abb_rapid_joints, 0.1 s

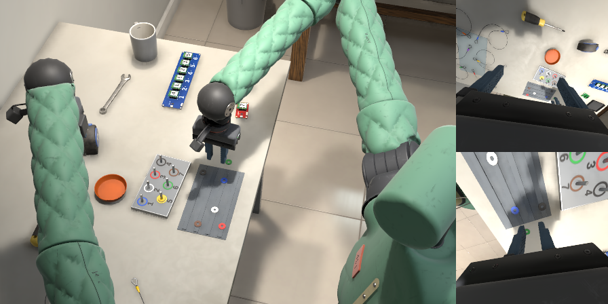R joints -34 108 39 138 102 -81 -19, 501 -353 56, 0 -1 -100, 98 -22 0, 27. L joints 116 12 -92 80 114 -97 69, 773 -138 293, 0 0 -100, 0 -100 0, 110. Torso joints 447. Camera 367 578 1254, 7 -62 -78, -99 -12 1
T_ROB_R: MoveAbsJ [-33.9,108.2,38.8,138.4,101.7,-81.3,-19.2], vmax, fine, tool0;
T_ROB_R: g_MoveTo 26.8;
T_ROB_L: MoveAbsJ [115.6,11.6,-92.0,79.6,113.8,-97.3,69.2], vmax, fine, tool0;
T_ROB_L: g_MoveTo 110.0;
Set_torso [447.2];

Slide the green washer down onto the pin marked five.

T_ROB_R: MoveAbsJ [-32.0,102.9,38.0,140.1,100.4,-85.2,-29.8], vmax, fine, tool0;
